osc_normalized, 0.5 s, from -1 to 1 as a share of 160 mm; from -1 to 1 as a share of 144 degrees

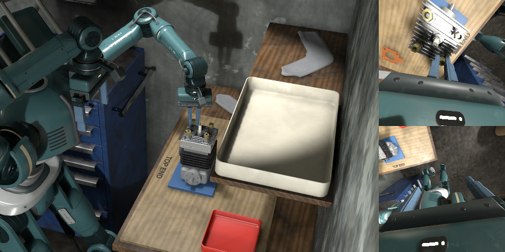R 311 -167 527, 0 0 -100, 0 -100 0, 110. L 441 284 220, 0 0 -100, -95 -30 0, 13. Base. Camera 799 -1071 1240, -21 77 -60, 96 29 3

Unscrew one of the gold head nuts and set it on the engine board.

[0.000, 0.000, 0.000, 0.000, 0.000, 0.000, -1.00, -0.003, -0.001, 0.001, 0.002, 0.000, -0.062, 0.49, 0.000, 0.000, 0.000]
